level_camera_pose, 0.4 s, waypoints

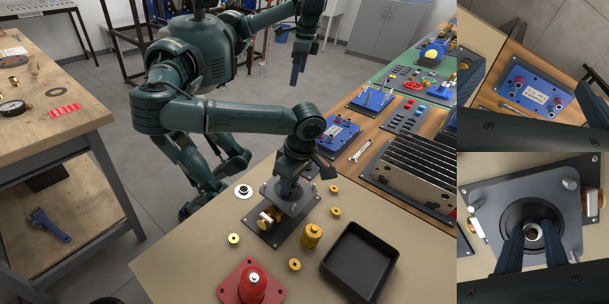R 161 474 389, 1 100 1, -71 1 -70, 23. L 237 333 760, 0 100 0, 43 0 90, 110. Base. Camera 1354, 1 67 74, 100 -1 0
R540619347501600501429501430023 L559583440500600500543500590110 B500500500

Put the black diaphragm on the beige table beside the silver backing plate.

R540609347501600501423501436000
